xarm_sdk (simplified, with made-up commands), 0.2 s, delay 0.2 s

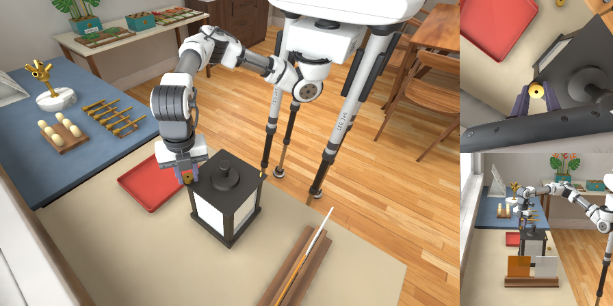R 778 -63 205, 0 0 -100, -80 60 0, 27. Base. Camera 995 247 662, -55 -43 -71, -61 79 -1
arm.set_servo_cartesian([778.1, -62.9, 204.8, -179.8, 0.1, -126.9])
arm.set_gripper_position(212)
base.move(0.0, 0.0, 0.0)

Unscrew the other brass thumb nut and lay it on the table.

arm.set_servo_cartesian([777.9, -63.0, 204.5, -179.8, 0.1, -119.7])
arm.set_gripper_position(0)
